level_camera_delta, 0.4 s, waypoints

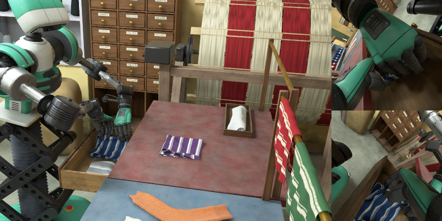R -269 769 1503, 14 99 -2, 15 0 99, 2, tips 15 39 123, 21 57 125, 4 56 125, -13 52 121, -28 54 109. L -172 766 1484, 20 98 -4, 22 0 98, 2, tips 16 -39 124, 21 -57 125, 5 -57 125, -13 -51 122, -28 -53 109. Base. Camera 1513, 1 39 92, 100 -3 0

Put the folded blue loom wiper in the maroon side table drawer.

R505530523500500500498t500502499i500498499m500499499r500500501l500501500 L504530523500500500498t499495499i499504499m500501499r500500500l500500500 B500500500
